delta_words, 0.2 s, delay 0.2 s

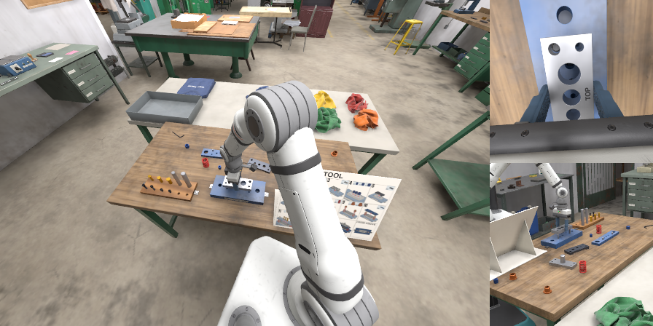R -34 687 418, 9 100 -2, -18 -1 -98, 56. Base. Camera 766, 0 79 62, 100 0 0

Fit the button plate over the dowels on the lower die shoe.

R down 1 near 1 close 10
